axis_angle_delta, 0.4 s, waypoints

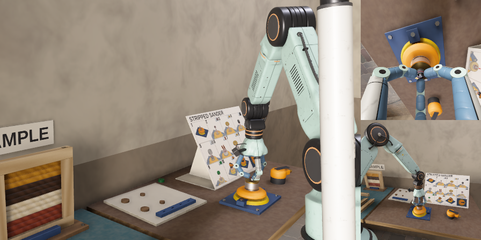R 321 -321 933, -2 -6 -100, 72 -70 3, 16, tips 0 -16 131, 14 8 132, -13 7 133. Base. Camera -204 850 1365, 57 -80 -18, -81 -59 3

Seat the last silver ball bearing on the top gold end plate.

position: 0.0 0.0 -1.1; rotation: 0.74 0.67 -0.09 0.2; gripper: 0.1; thumb: 0.0 1.6 -1.1; index: -2.3 -1.3 -2.1; middle: 2.4 -1.3 -2.3
base: 0.0 0.0 0.0
